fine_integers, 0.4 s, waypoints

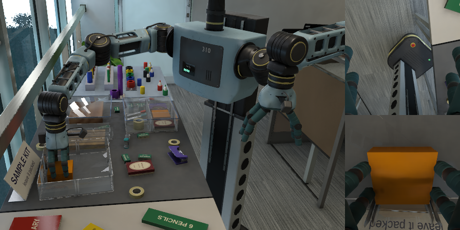R 592 -144 836, 0 0 -100, 49 87 0, 71, tips 19 -43 131, 19 44 131, -19 44 131, -19 -44 131. L 273 391 1063, 0 0 -100, 67 -74 0, 112, tips 19 66 131, 19 -66 131, -19 -66 131, -19 66 131. Base. Camera 964 740 1451, -64 -65 -42, -73 69 4
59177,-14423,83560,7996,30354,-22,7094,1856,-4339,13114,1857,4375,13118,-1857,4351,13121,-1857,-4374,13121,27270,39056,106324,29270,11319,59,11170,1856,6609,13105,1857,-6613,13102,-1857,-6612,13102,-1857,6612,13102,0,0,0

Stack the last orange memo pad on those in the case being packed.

59164,-14497,83473,7998,30341,-15,7979,1856,-4798,13109,1857,4849,13110,-1857,4819,13118,-1857,-4840,13119,27268,39038,106330,29269,11319,62,11170,1857,6611,13104,1857,-6612,13102,-1857,-6611,13102,-1857,6613,13101,-14,9,-1
